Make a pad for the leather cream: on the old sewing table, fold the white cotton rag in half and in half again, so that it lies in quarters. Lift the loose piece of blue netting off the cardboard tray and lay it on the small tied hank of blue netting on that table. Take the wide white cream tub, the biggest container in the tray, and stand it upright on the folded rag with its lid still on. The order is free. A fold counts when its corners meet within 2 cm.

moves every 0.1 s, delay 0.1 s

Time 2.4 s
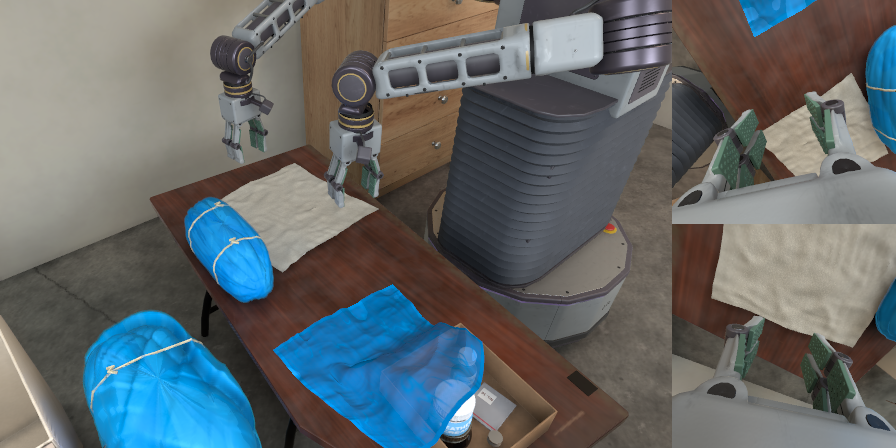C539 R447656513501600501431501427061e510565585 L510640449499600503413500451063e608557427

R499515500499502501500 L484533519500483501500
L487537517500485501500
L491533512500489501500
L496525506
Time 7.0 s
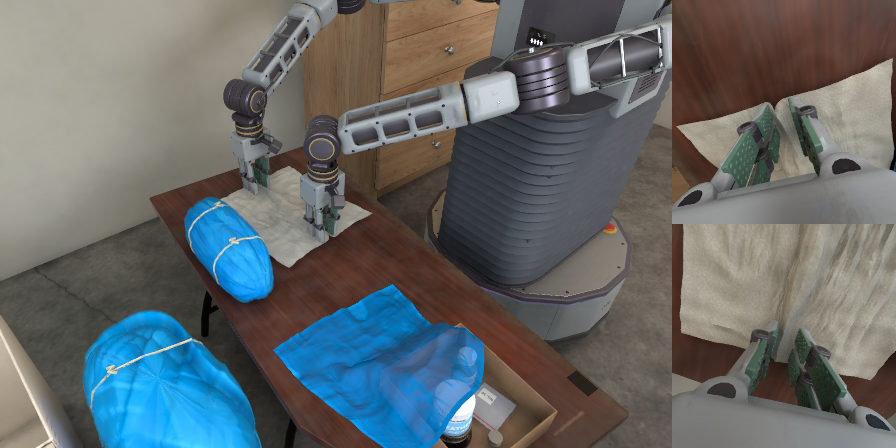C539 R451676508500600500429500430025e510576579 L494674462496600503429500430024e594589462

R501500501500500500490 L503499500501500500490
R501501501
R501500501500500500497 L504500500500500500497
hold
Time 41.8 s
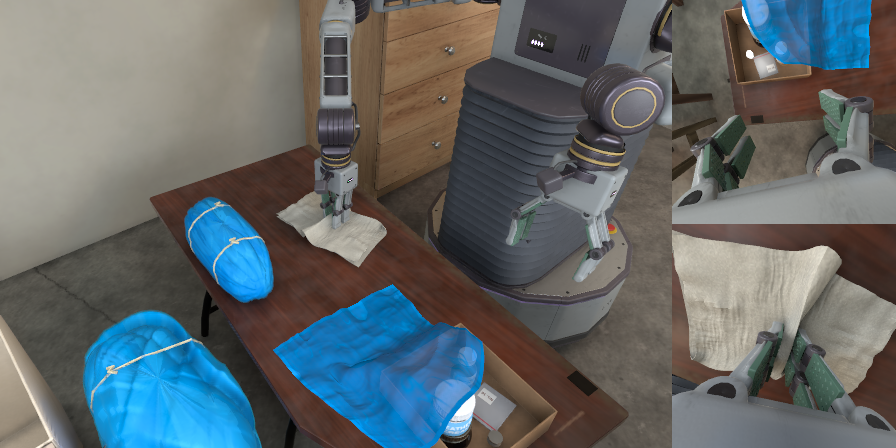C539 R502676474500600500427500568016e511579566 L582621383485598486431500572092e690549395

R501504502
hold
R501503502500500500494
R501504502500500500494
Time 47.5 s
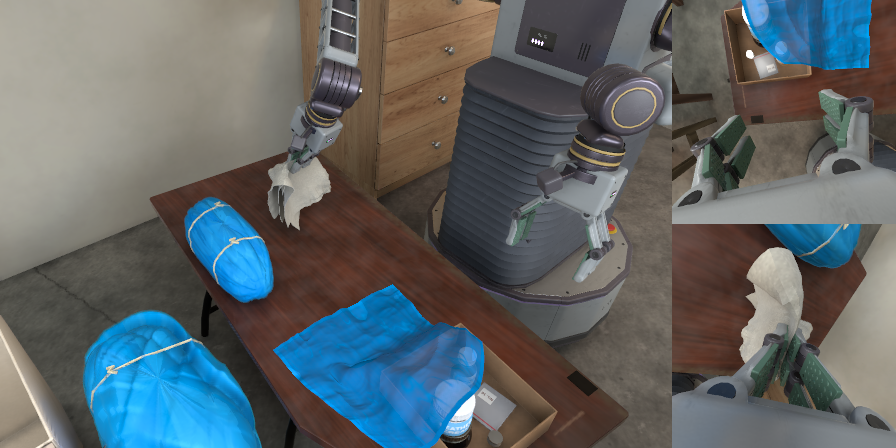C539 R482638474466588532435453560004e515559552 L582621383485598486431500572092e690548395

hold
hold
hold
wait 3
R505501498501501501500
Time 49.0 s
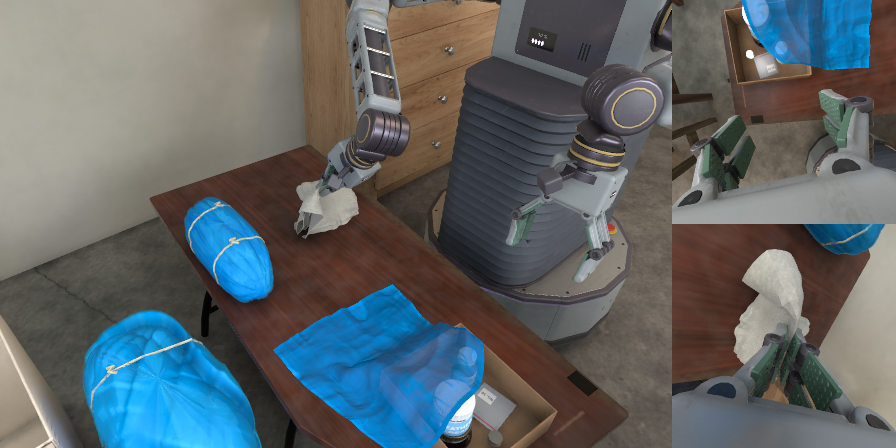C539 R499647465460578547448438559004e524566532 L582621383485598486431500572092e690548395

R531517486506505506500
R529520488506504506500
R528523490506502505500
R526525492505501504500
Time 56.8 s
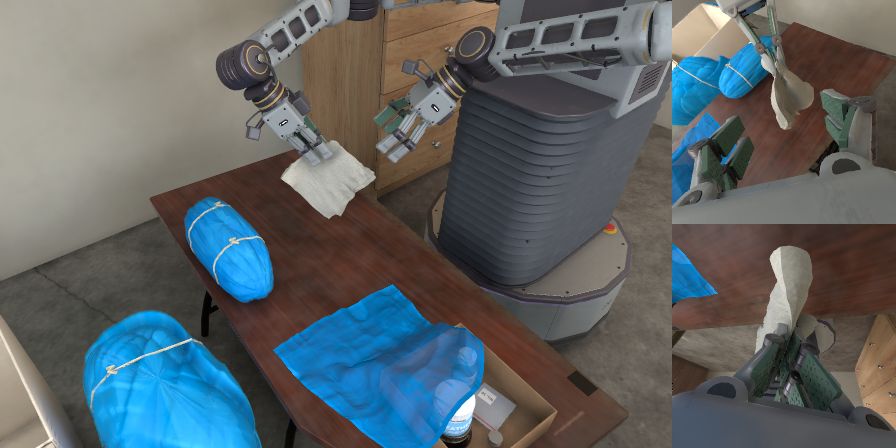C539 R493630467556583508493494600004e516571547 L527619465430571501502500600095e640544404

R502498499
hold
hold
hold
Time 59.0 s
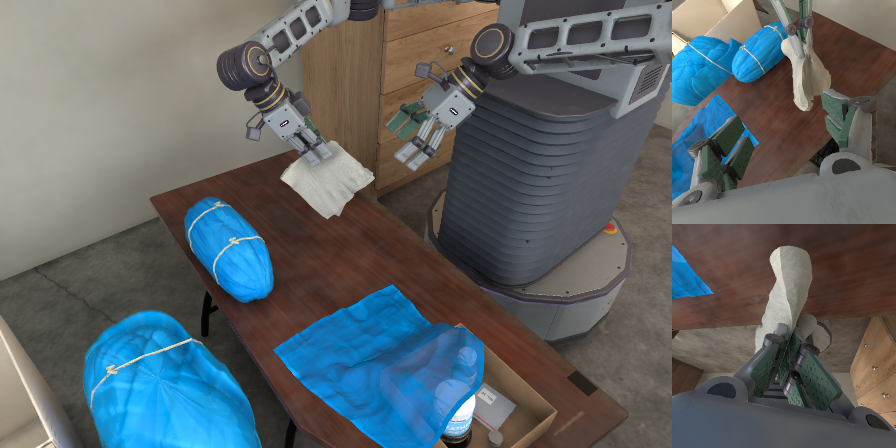C539 R493630469552584514486492599004e516571546 L535616452436576496490497599095e650542401

R496501508503487505500 L529489453503488491500e533494494
R496501509504487505500 L529488453503488491500e532497494
R496501508504487505500 L529489453503488491500e530500495
R496501508503486505500 L529490453503488490500
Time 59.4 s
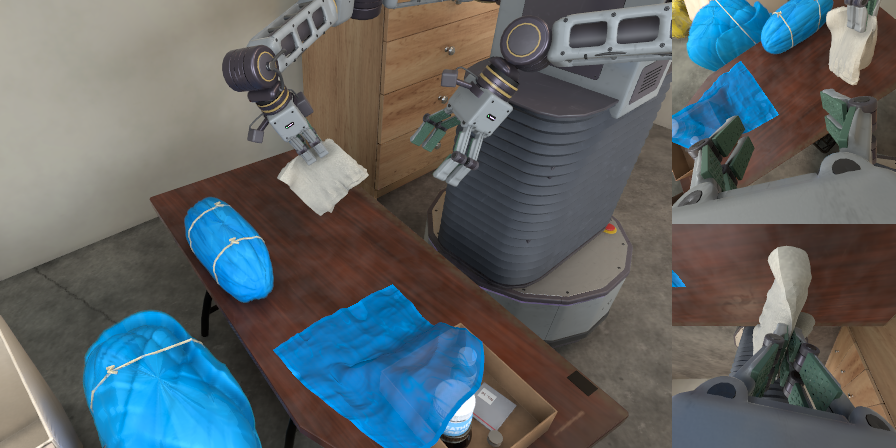C539 R490631472542587527469486594004e518569543 L547612432447584490473494596095e665540397

R496502508503486505500 L529489453503488490500
R495500508503487506500 L529488453503488491500
R496500509503487506500 L529488452502488491500e521502499
R496501509503487505500 L529489453502487491497e517501500
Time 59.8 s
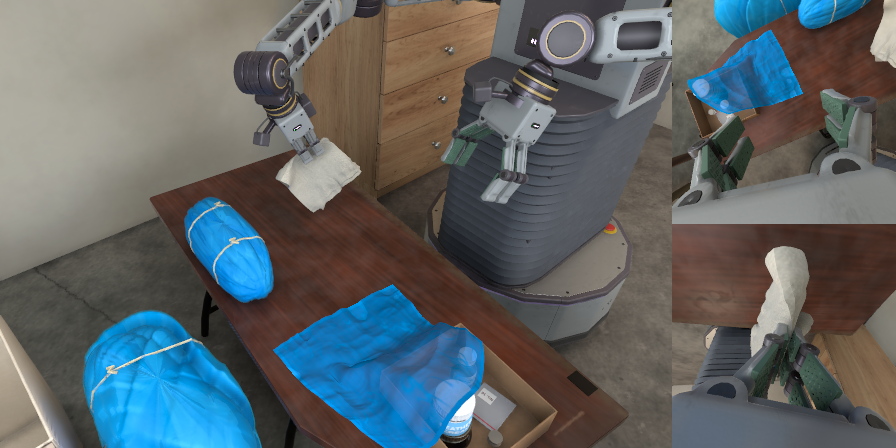C539 R488632475528588538452478585004e518567541 L560608411460591487456494589095e678542396

R495501508504487505500 L529489453503487490500e513501500
R495501508504487505500 L529489453503488490500e511502500
R496500508503487505500 L528489455503489491500e508500501
R496501507503488504500 L526490459502489492500
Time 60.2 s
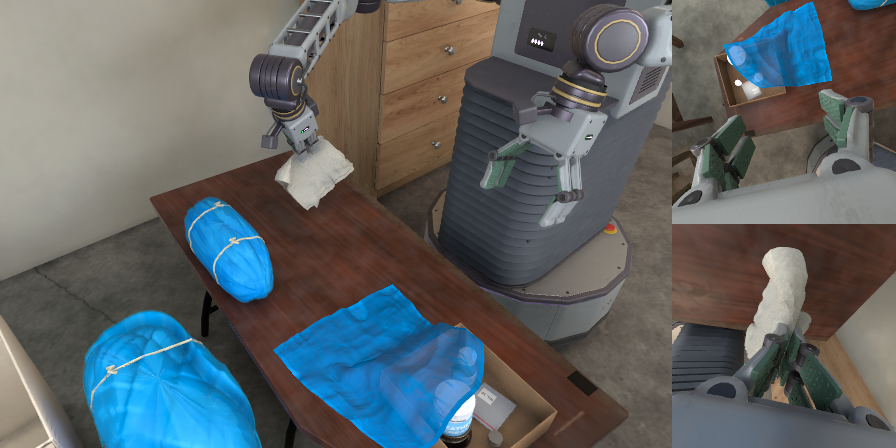C539 R486633478514587547438470573004e518565542 L572604391475596486440496580092e686543396

R497500506502491503500 L520491468501491493500
R499500504501494503500 L514494477501494495500
R503502500501496504500 L508496489500497497500
R509505495501497507500 L503497497
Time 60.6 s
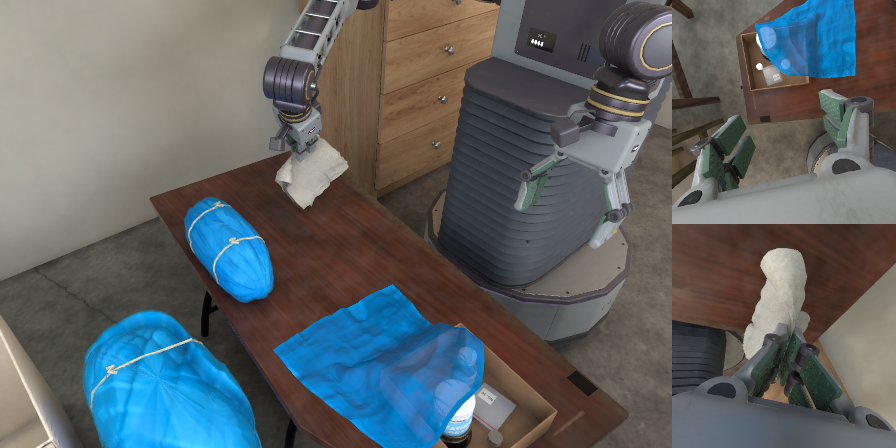C539 R485634480503586551432465564004e518563543 L580601378484598486431499573092e689543396

R516510491501497512500
R522514488500497515500
R527517485501497516500
R530519485502498516500
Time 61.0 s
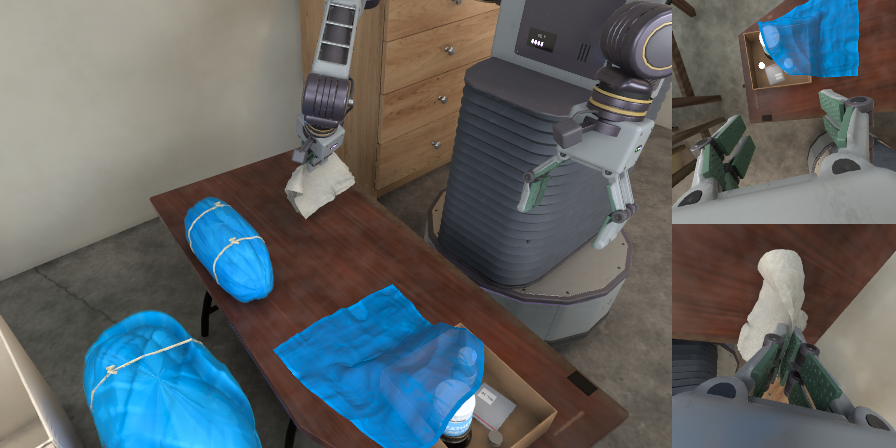C539 R492640475485584552437452561004e519562541 L580601378485598486431500573092e689543396

R532520486502498515500
R532520488502499514500e515506475
R532520488502499513500
R531521487502499513500
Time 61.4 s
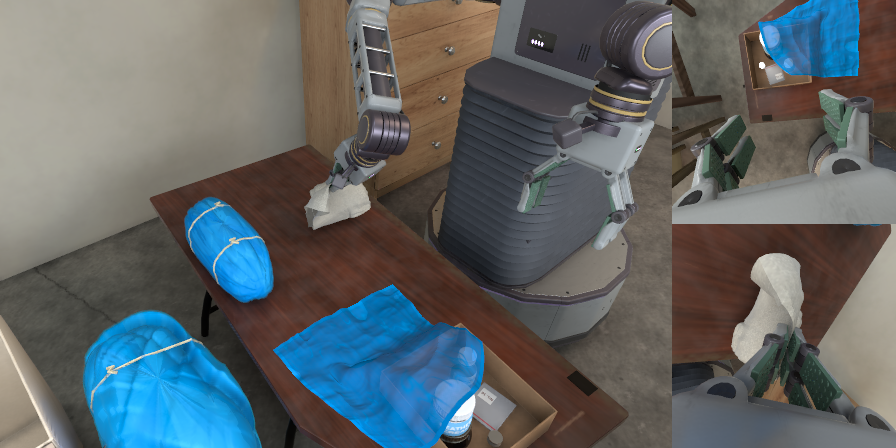C539 R506649469466577554448437557004e524564532 L580601378485598486431500573092e689543396

R528523486503499511500
R525524484504499508500
R523526483505500506500
R521528482505500505500
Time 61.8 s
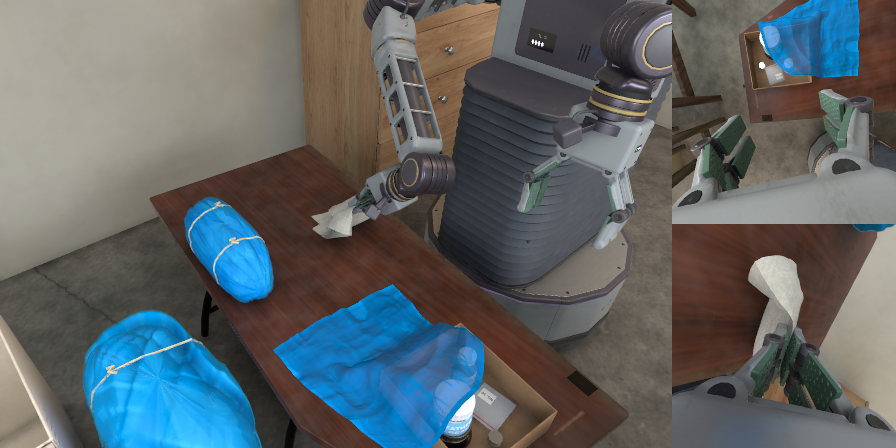C539 R517659462455568557457427553004e533571519 L580601378485598485431500573092e689543396

R519527483505500505500
R517524484504499504500
R514518488503499503500
R510511492502500502500
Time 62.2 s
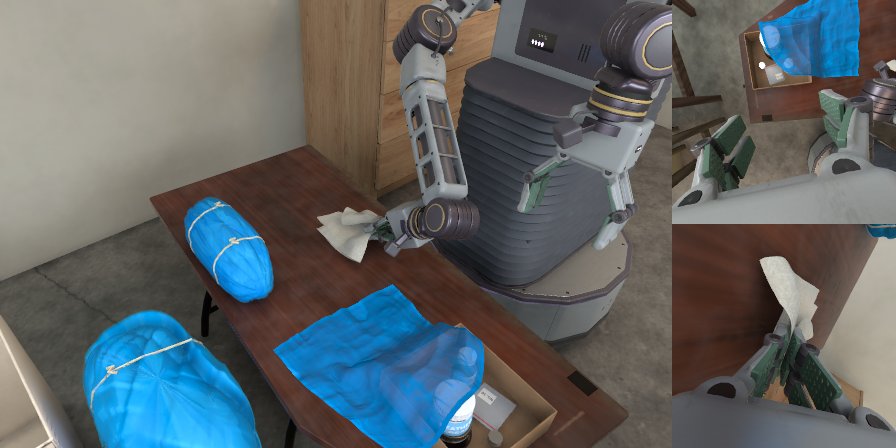C539 R525671454451561562462420547004e549585507 L580601378485598486431500573092e689543396

R504505497
hold
hold
hold
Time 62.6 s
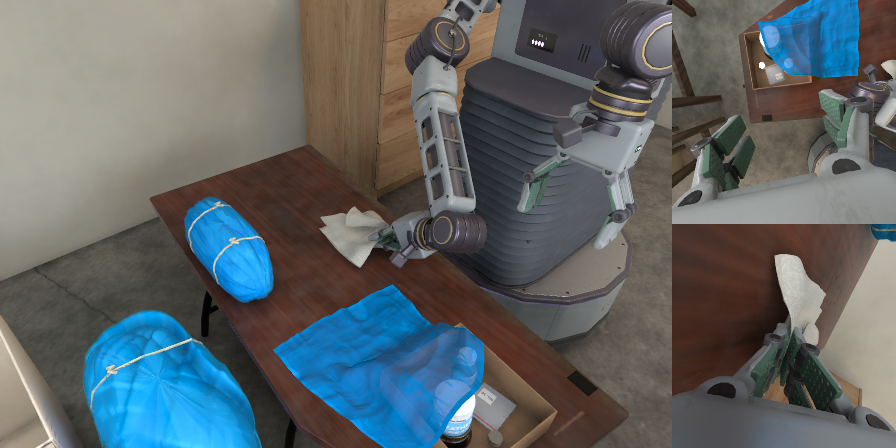C539 R527674452450559563463419546004e555590504 L580601378485598486431500573092e689543396

hold
hold
L500498502
R499498502
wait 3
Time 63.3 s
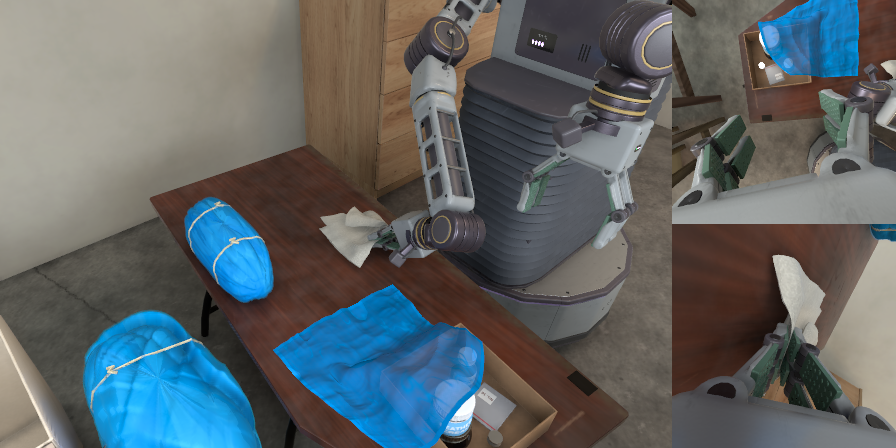C539 R527673453450559563463419546004e555590505 L580601378485598486431500573092e689543396

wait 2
R500493501500499501522
R500489501
R500491501500500500500
R501496501
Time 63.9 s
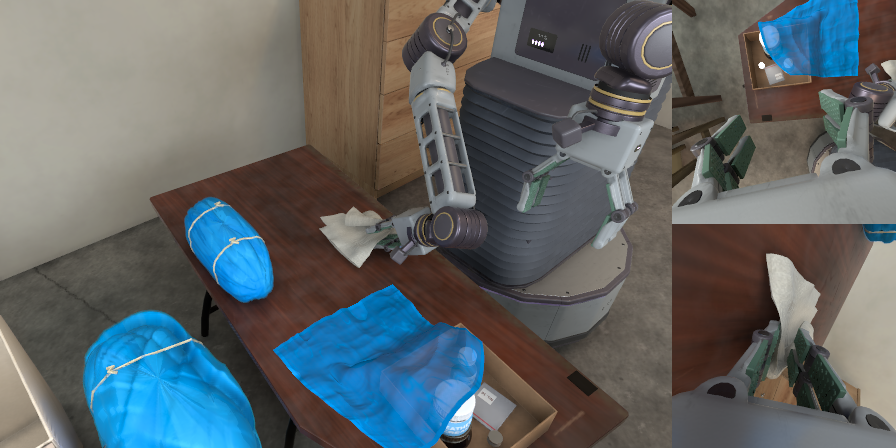C539 R527671452449559563463419546026e554588505 L580601378485598486431500573092e689543396

R506495495497500497500
R510492489493500494507
R510486487490498492500 L500498502
R507481489488495490509
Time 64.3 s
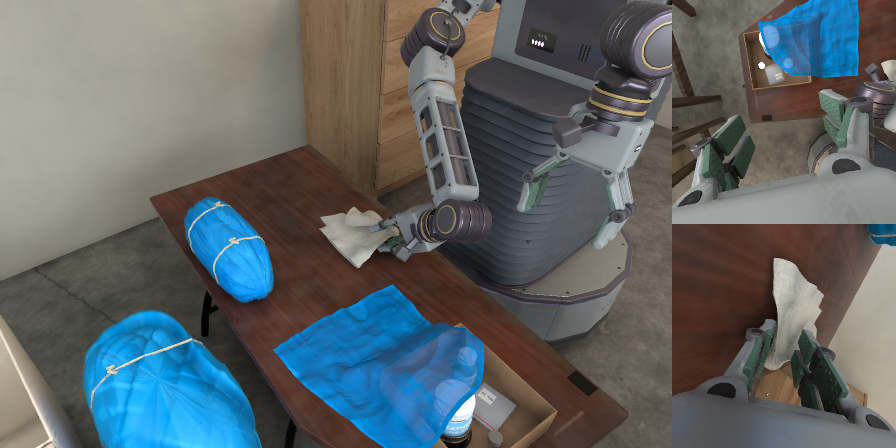C539 R529669449453566559458425551033e553586505 L580601378485598486431500573092e689543396

R502477493487493488500
R498477497488492488509
R495479501490490488500
R493483504492488488509
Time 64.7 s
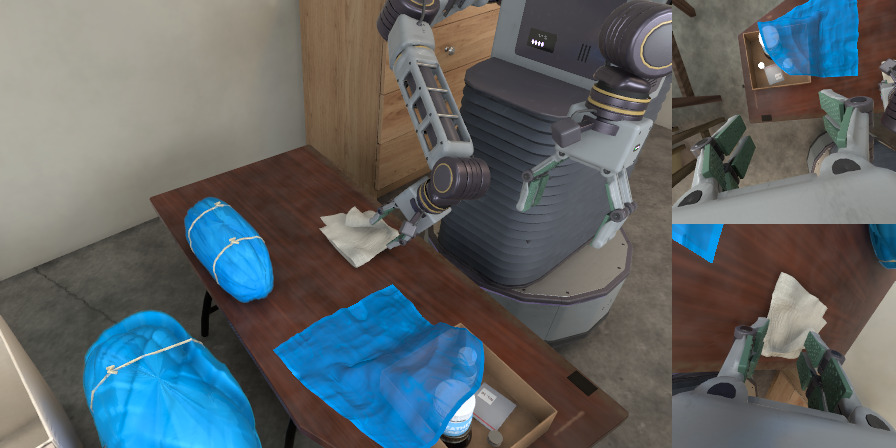C539 R530660446459582540441443557050e540574513 L580601379485598486431500573092e689543396

R490486506493486489500
R488489508495485489508
R487491510496485490500
R487493511497485490507
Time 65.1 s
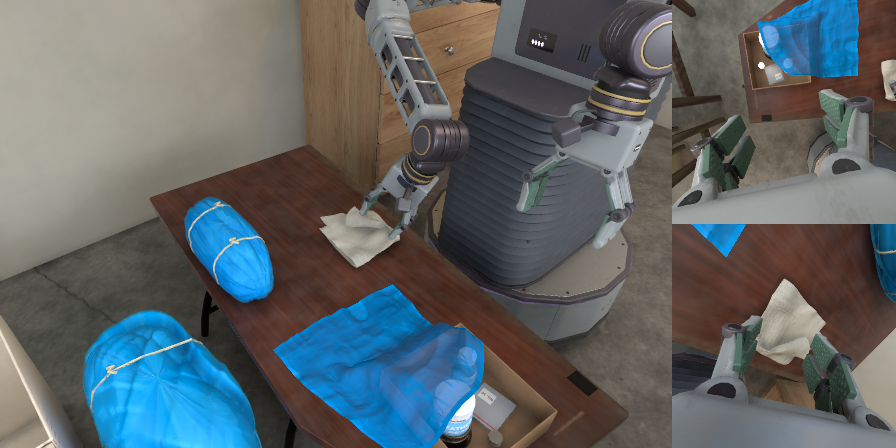C539 R526655448467591524421459547065e528567526 L580601379485598486431500573092e689543396

R486494511497484491500
R486494512497484491506
R486495512498484491500
R485495513498483491507
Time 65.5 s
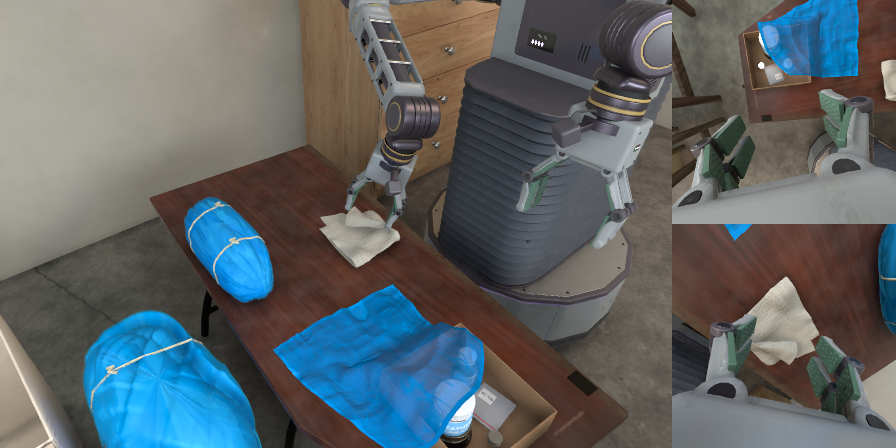C539 R521653452474596514409471530078e520565538 L580601379485598486431500573092e689543396

R486495513498483491500
R486495512498484491507
R486496512498484492500
R485496512498484492507
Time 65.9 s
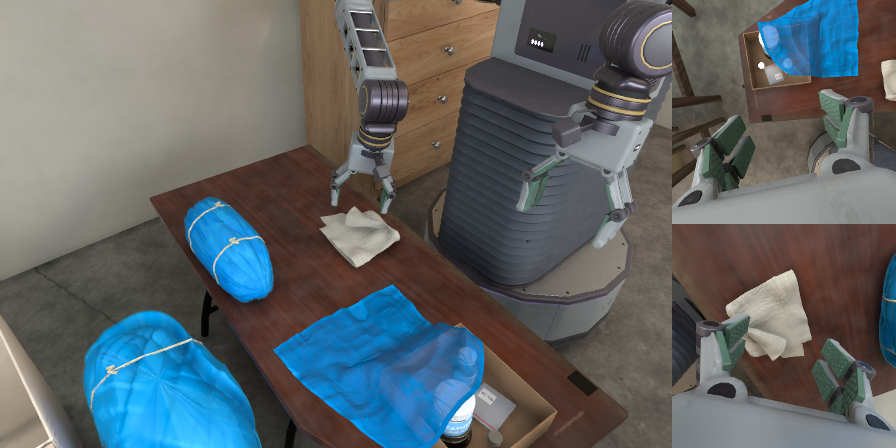C539 R514652458486599506401486504092e515565550 L580601379485598486431500573092e689543396

R486495512498484492500e495502518
R488495512498485492503 Le497498500
R490496509498489494500
R493496506499493496500 L500497501
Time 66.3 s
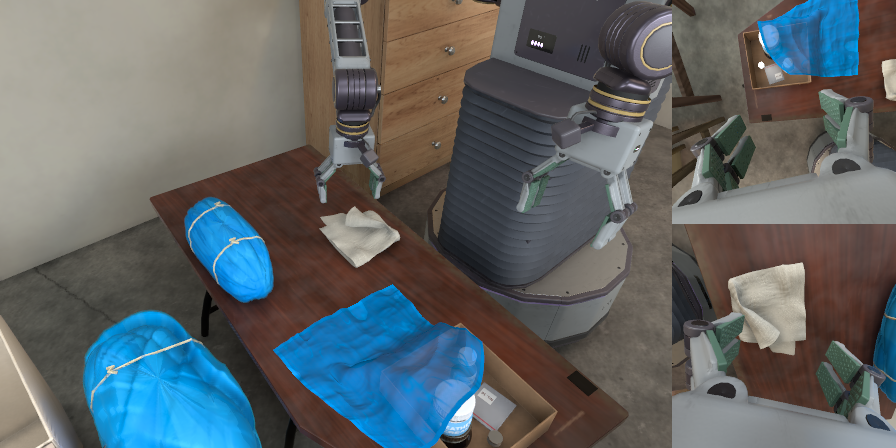C539 R508650463497600501402498481101e512566559 L580601378485598486431500573092e689543396

R497500504500496498500
hold
hold
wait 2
R501501501499497501493
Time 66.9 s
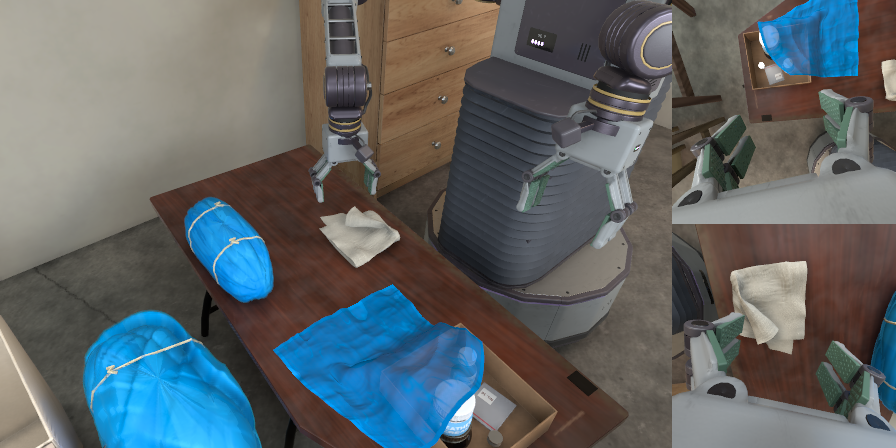C539 R506650464500600500403500476101e512566561 L580601379485598486431500573092e689543396

R500504501499494502477
R500509501498490503500
R500513500497486503475
R499516500497484504500
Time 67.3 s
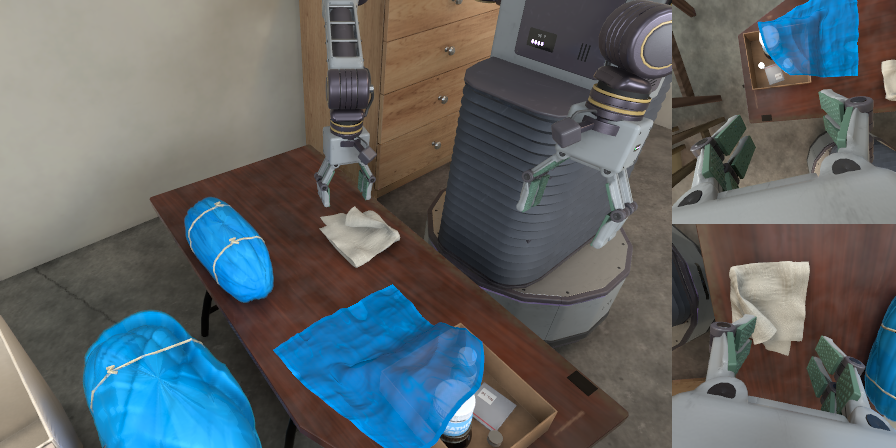C539 R506653464498600498405497468077e512567562 L580601379485598486431500573092e689543396

R499516500497483505473
R500516500497483505500
R500516500496483505473
R499517501496483505500
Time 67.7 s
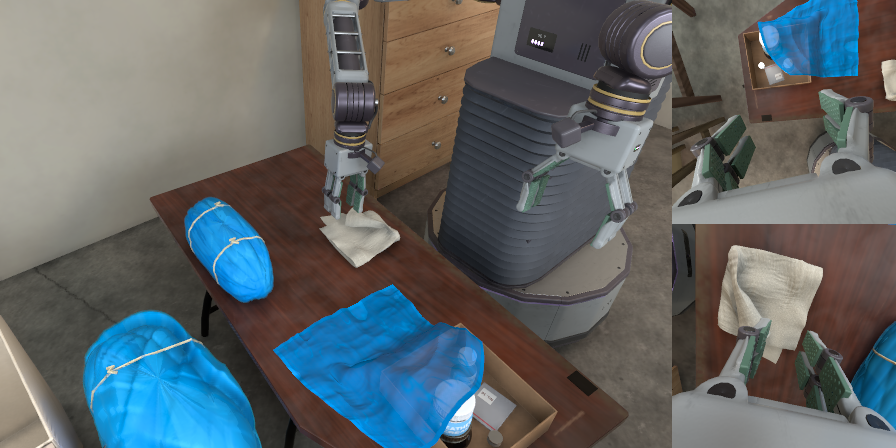C539 R506660463492599493417490446042e511570563 L580601378485598486431500573092e689543396

R499518501497483505479
R499522500497486504500
R500524500497489503500
R501522501499493502500
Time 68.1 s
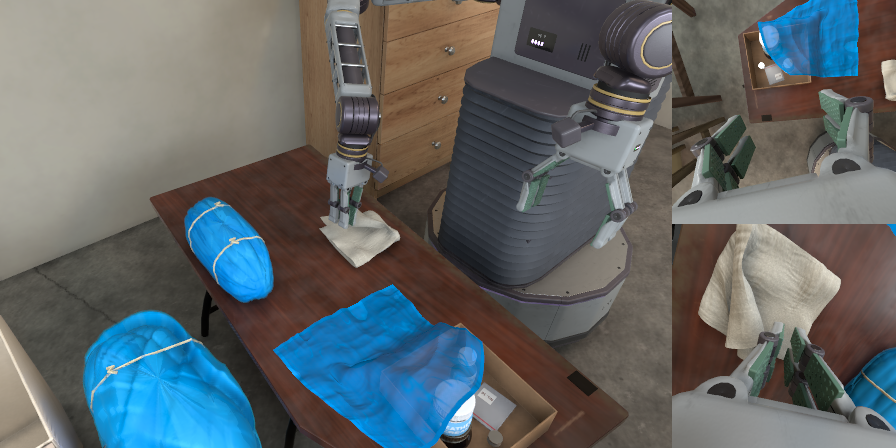C539 R506669463488598486433482428013e511574564 L580601379485598486431500573092e689543396

R501516501499498501509
R502508502
R503507505500500500518
R504507507
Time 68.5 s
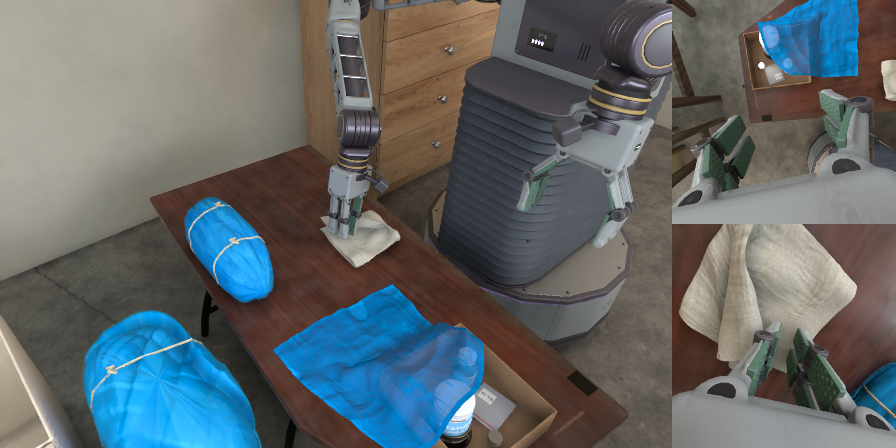C539 R506675463487598483438479424021e511577564 L580601379485598485431500573092e689543396

R505507508501500499516
R506506508
R506505509500501500514
R506505508
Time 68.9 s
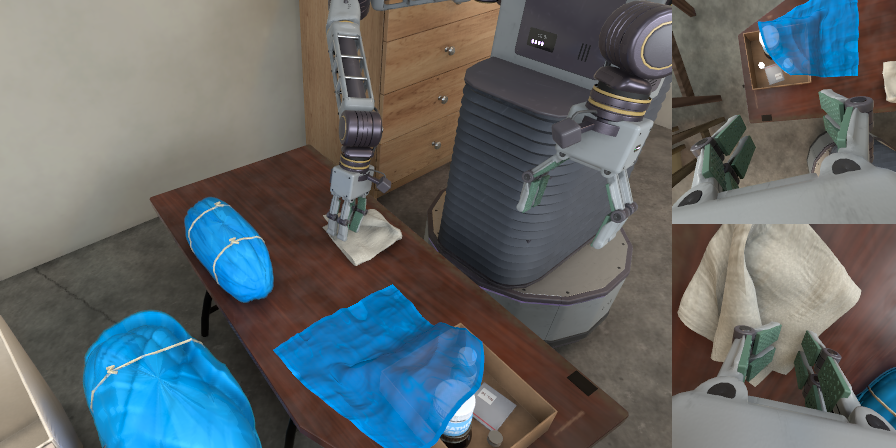C539 R507676465487598484438479424042e511577565 L580601378485598486431500573092e689543396

R505505508500500500512
R505505507
R505505507500500499512
R505505507
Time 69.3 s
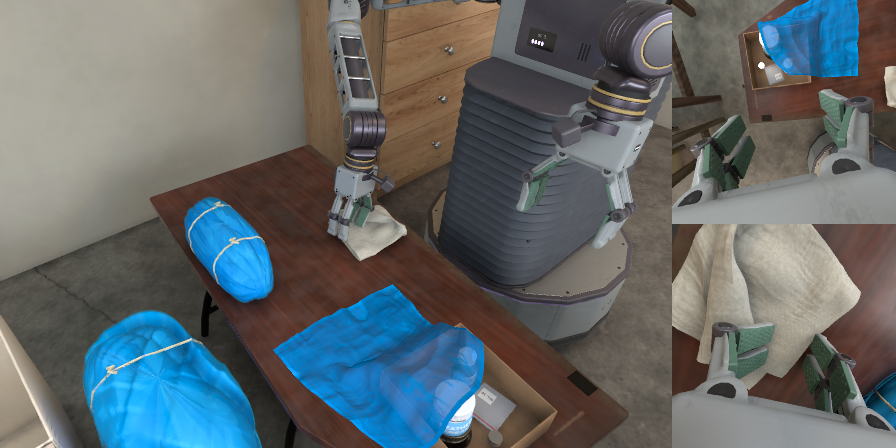C539 R509678467487598484439479424065e511577567 L580601379485598486431500573092e689543396

R505506507500501500510
R505506507501501500500
R504505507502500498504
R503503506504500496500
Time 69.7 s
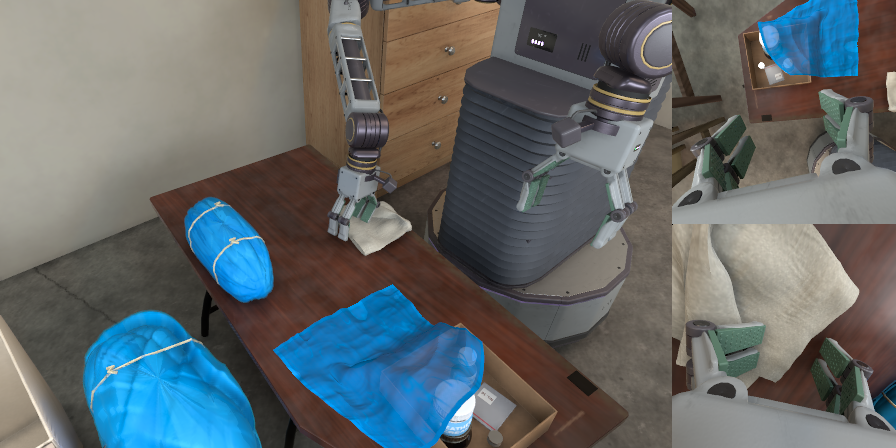C539 R511679469487598484438479424088e511578568 L580601379485598486431500573092e689543396

R503500504506500495500
R502498503507500495500
R501496502507501494500e502499486
R501496502507501494500
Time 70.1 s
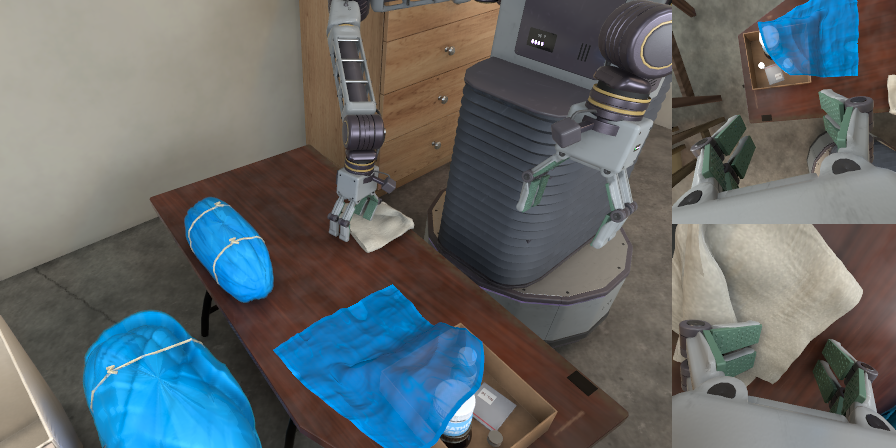C539 R512680471494599492438490423093e511578566 L580601378485598486431500573092e689543396

R501495501505500496500
R501496501503500498500
R500496500
R501491500
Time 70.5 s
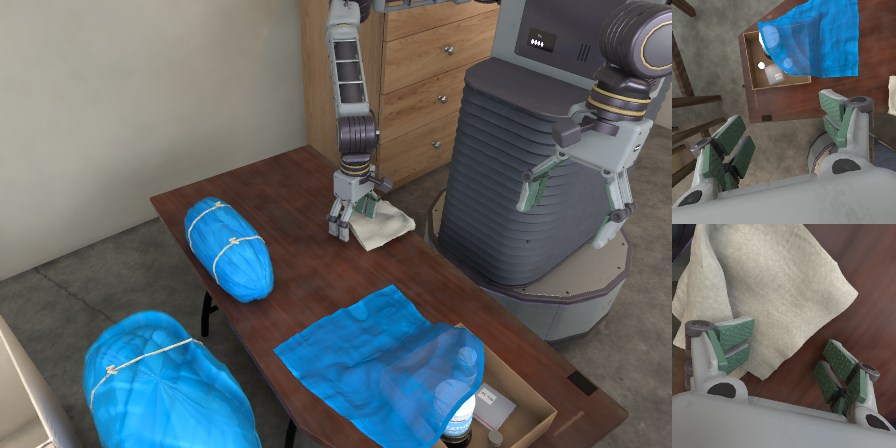C539 R512679471500600500437500423095e512578562 L580601378485598486431500573092e689543396

R500483501500499500497
R494474501499495500500
R488469501499490500494
R484472502500486500500
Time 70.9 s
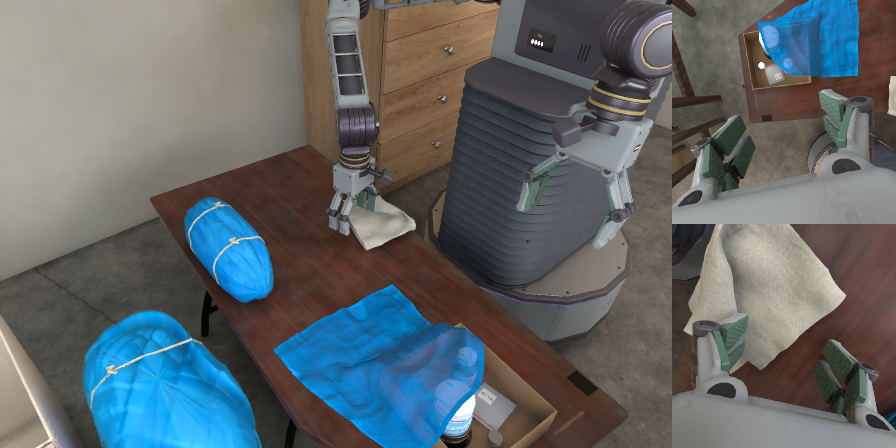C539 R512674471500600500438500422094e511575564 L580601378485598486431500573092e689543396

R482479502501484500496
R480482502500483500500
R479482502500482500496
R480484502500483500500
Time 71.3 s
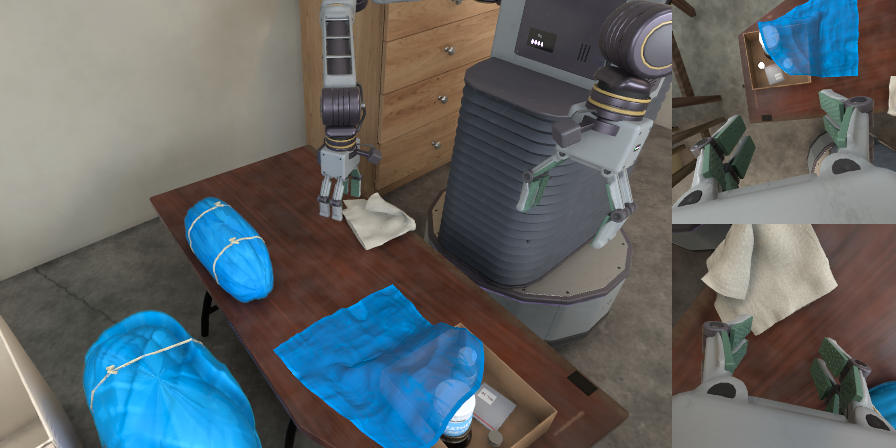C539 R505664471500600500456500410086e511571566 L580601379485598486431500573092e689543396

R482485502500485500500
R487488502500488500500
R491491501500492501500
R496495501500496501500
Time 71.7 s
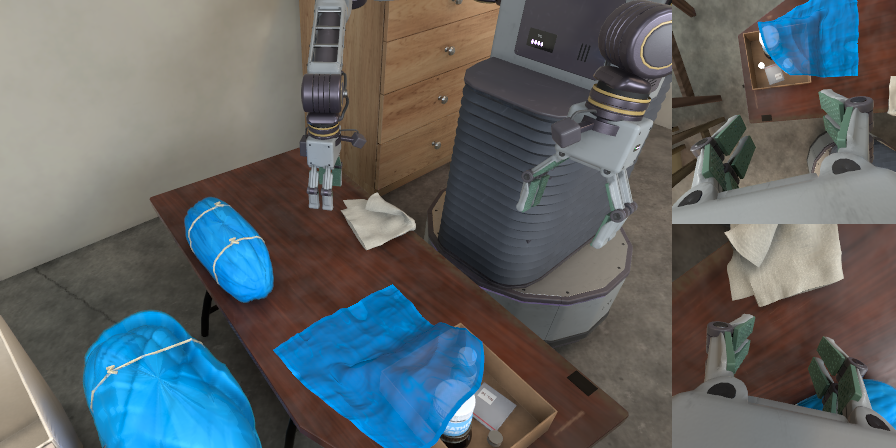C539 R496657472501600500481500402081e511570567 L580601379485598486431500573092e689543396

hold
hold
R503500501499503500494
R507502502498507501482
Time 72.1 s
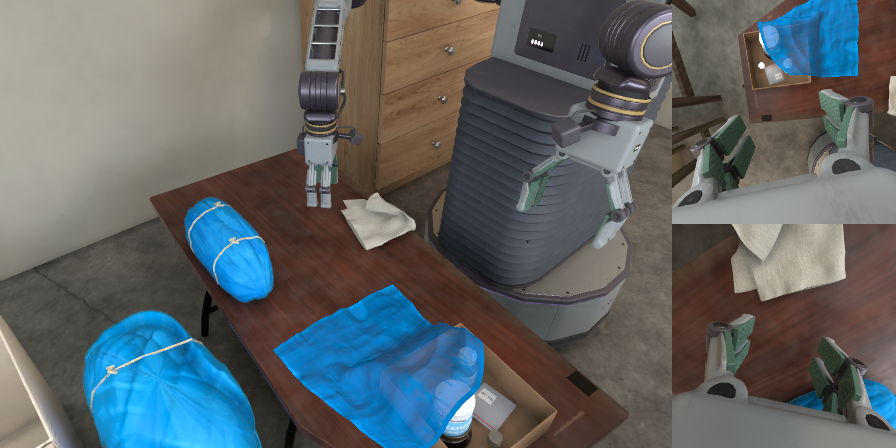C539 R495656472500600500484500401081e511570567 L580601379485598486431500573092e689543396

R512505504497511502500
R516506506496514502482e499499508
R518507507495516502500e499498510
R519507506495517502482
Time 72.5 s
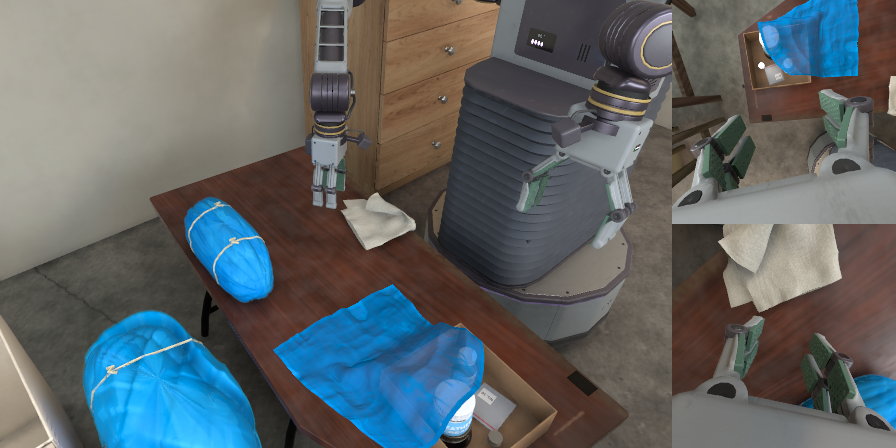C539 R498658473498600497472497404061e510569571 L580601379485598486431500573092e689543396

R519509506495517502500
R519509506495517502481
R519509507495518503500
R519509507495518503485
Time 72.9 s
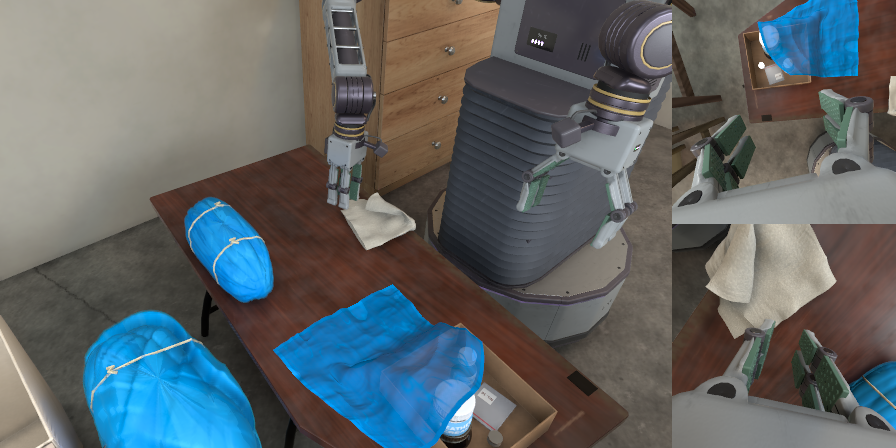C539 R507662475492599490447488416029e510570576 L580601379485598486431500573092e689543396

R519513506496516502500
R516519506496514501500
R511521505498509501500
R506520504
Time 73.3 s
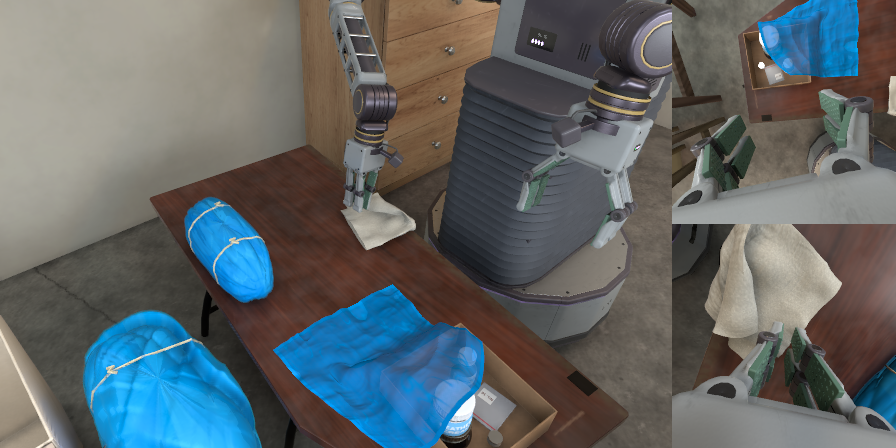C539 R515669478486598487429480432014e510572577 L580601379485598486431500573092e689543396

R503517502
R503515502499500500500
R502510502
hold
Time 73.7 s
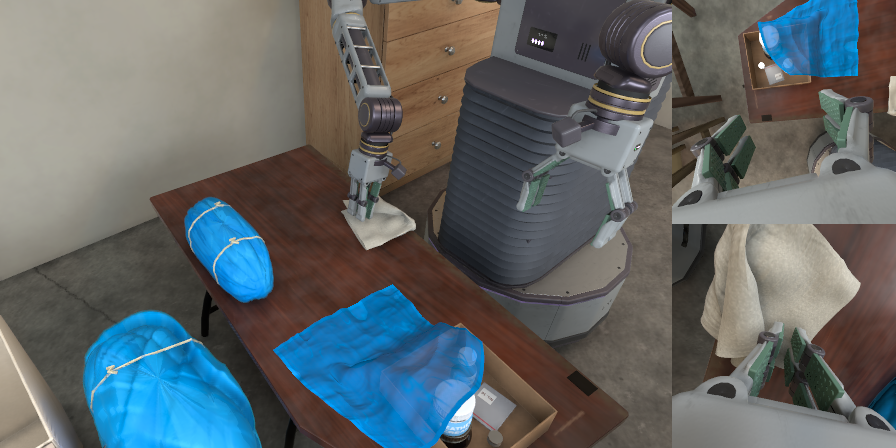C539 R517675479484598486427479435013e510575576 L580601379485598485431500573092e689543396

hold
hold
hold
hold
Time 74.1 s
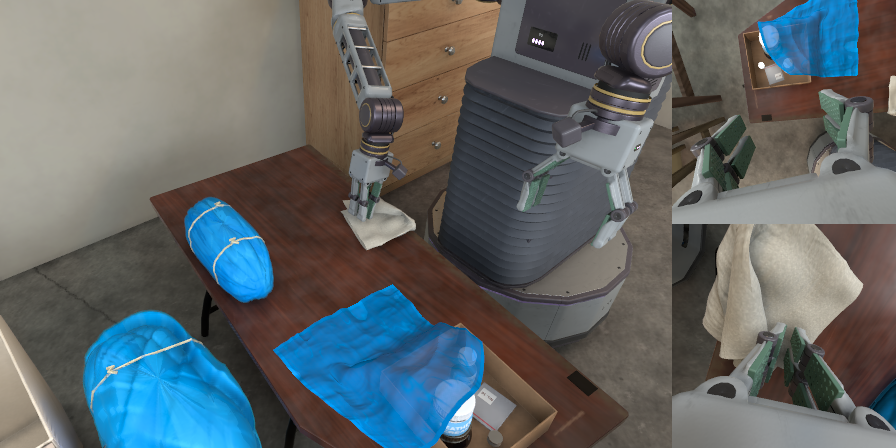C539 R517675479484598486427479435013e510576576 L580601379485598485431500573092e689543396

hold
hold
hold
R499507501
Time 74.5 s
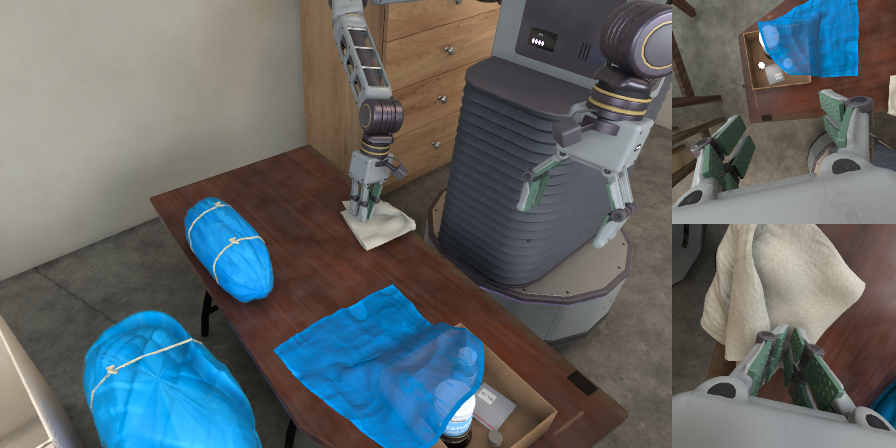C539 R517676479484598486427479435012e510576576 L580601379485598485431500573092e689543396

R499506501500500500497
R499506501500500500508
hold
hold
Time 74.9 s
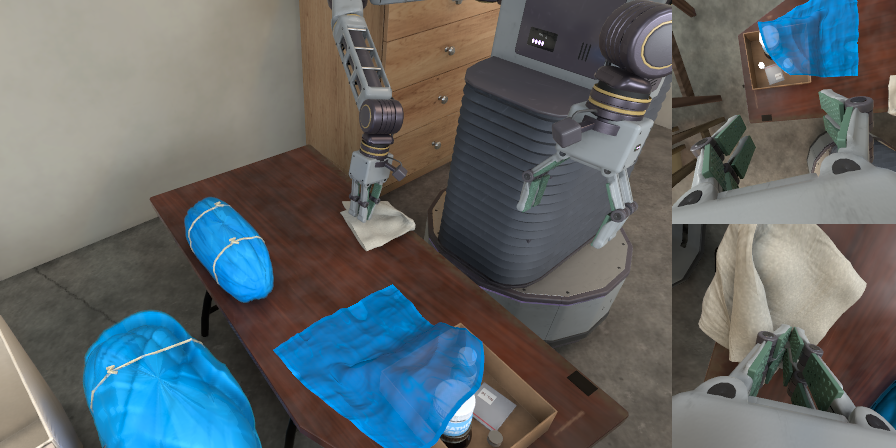C539 R517676479484598486427479435010e510576576 L580601379485598486431500573092e689543396

hold
R499502501505500495500e500497492
R498499501509500489500
R496499499512500487500
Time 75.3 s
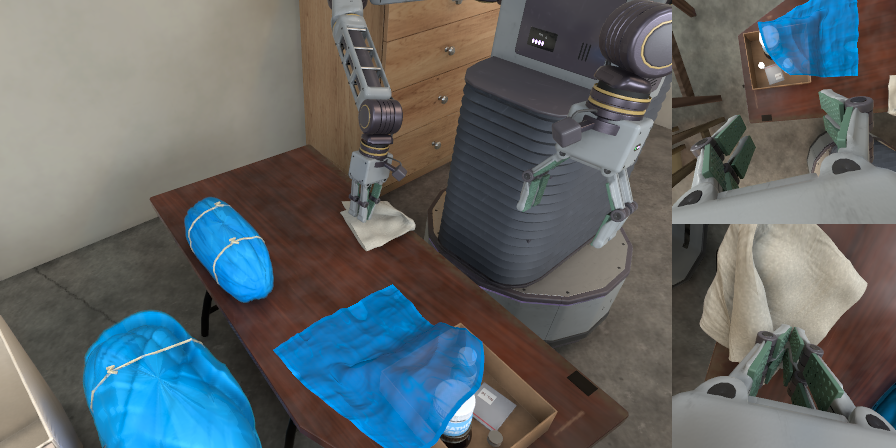C539 R517676479485598487427480435011e510575575 L580601379485598485431500573092e689543396

R494500497512500486503
R492500494512500486500
R490500493512500486512
R490500492508499490500
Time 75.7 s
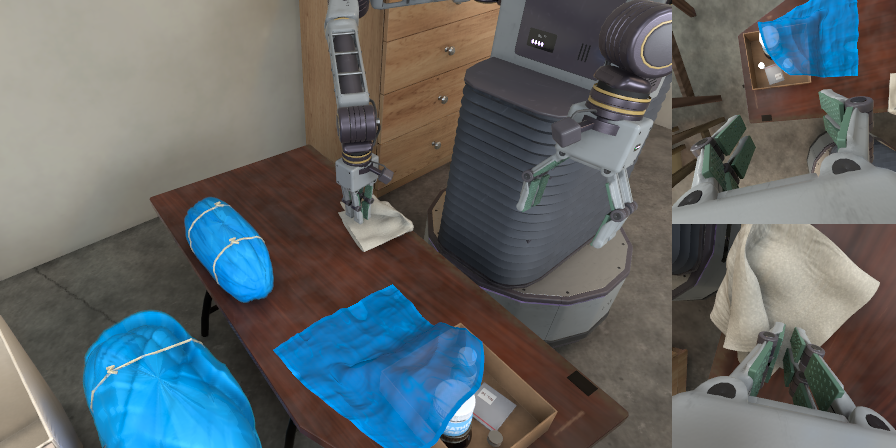C539 R515675478504600504425506434013e511577566 L580601379485598485431500573092e689543396

R491500493504499495513
R492499495
R492499495500500500515
R492499495
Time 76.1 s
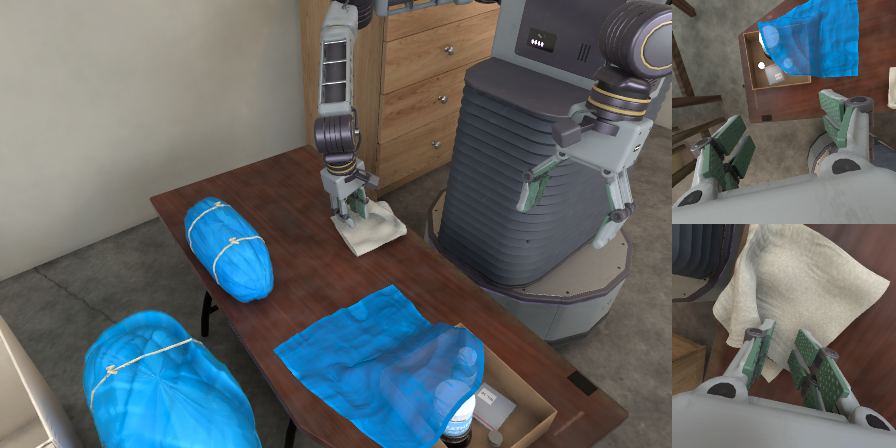C539 R511675474516598514427521435034e513580558 L580601378485598485431500573092e689543396

R493499496500500500516
R494499496
R493500496499500500516
R493500496
